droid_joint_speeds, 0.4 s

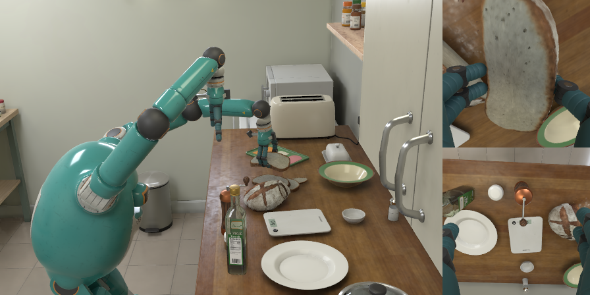R joints 159 55 -98 66 133 -115 -42, 451 -141 1302, 0 0 -100, 0 100 0, 126, tips 0 -75 146, 12 74 147, -12 74 147. L joints 125 45 -94 51 -80 89 84, 677 206 1036, 17 15 -97, 58 78 22, 66, tips 0 43 145, 12 -39 143, -12 -40 142. Torso joints 427. Base. Camera 378 -1779 1867, 5 93 -36, 100 -7 -4

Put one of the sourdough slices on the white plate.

[0.00, 0.00, 0.00, 0.00, 0.00, 0.00, 0.00, 0.00, 0.000, 0.000, 0.000, 0.000, 0.000, 0.000, 0.000, 0.000, 0.000, 0.01, 0.00, 0.00, -0.01, 0.00, 0.01, -0.01, 0.60, 0.000, 0.000, 0.000, 0.000, 0.000, 0.000, 0.000, 0.000, 0.000, 0.000, 0.000, 0.000, 0.000]
